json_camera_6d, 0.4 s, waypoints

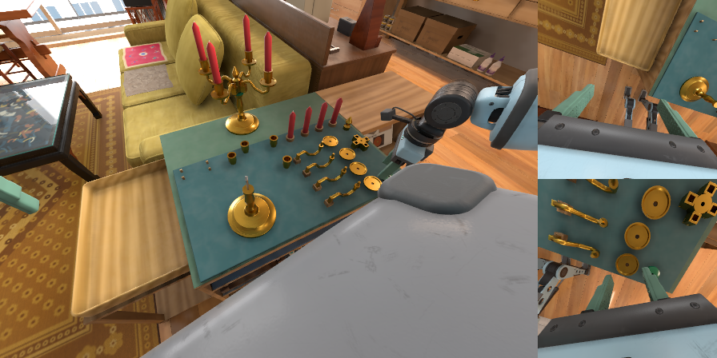R 332 -32 558, -10 54 84, 51 -69 51, 50. L -370 58 239, 0 59 81, 85 -43 31, 110. Base. Head -32 54. Camera 533, 0 -59 -81
{"right": {"position": [0.332, -0.032, 0.558], "rotation": [-0.851, -0.485, 0.203, 0.515, -0.692, 0.506], "gripper": 0.050}, "left": {"position": [-0.370, 0.058, 0.239], "rotation": [-0.530, -0.685, 0.500, 0.848, -0.430, 0.309], "gripper": 0.110}, "base": [0.000, 0.000, 0.000], "head": [-0.560, 0.941]}

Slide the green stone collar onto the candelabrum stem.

{"right": {"position": [0.390, -0.024, 0.594], "rotation": [-0.881, -0.447, 0.153, 0.457, -0.726, 0.514], "gripper": 0.054}, "left": {"position": [-0.370, 0.058, 0.240], "rotation": [-0.530, -0.685, 0.500, 0.848, -0.430, 0.310], "gripper": 0.110}, "base": [0.000, 0.000, 0.000], "head": [-0.559, 0.941]}
